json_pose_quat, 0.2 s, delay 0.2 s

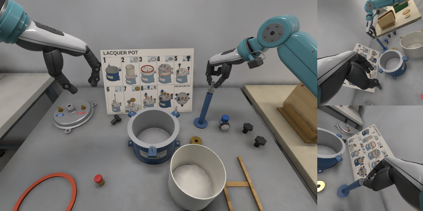R 615 -201 986, 0 0 -100, 71 70 0, 0, tips 16 37 124, 16 57 125, 7 45 63. L 460 177 1093, 0 0 -100, -66 75 0, 30, tips 15 -24 124, 21 -69 125, 4 -70 125. Base. Head 0 44. Camera 181 0 1292, 72 0 -69, 0 -100 0
{"right": {"position": [0.615, -0.201, 0.986], "rotation": [0.001, 0.385, 0.923, 0.000], "gripper": 0.000, "thumb": [0.016, 0.037, 0.124], "index": [0.016, 0.057, 0.125], "middle": [0.007, 0.045, 0.063]}, "left": {"position": [0.460, 0.177, 1.093], "rotation": [0.001, -0.356, 0.935, -0.001], "gripper": 0.030, "thumb": [0.015, -0.024, 0.124], "index": [0.021, -0.069, 0.125], "middle": [0.004, -0.070, 0.125]}, "base": [0.000, 0.000, 0.000], "head": [-0.002, 0.767]}

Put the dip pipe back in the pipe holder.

{"right": {"position": [0.615, -0.201, 0.980], "thumb": [0.017, 0.050, 0.120], "index": [0.019, 0.044, 0.120]}, "head": [-0.002, 0.769]}
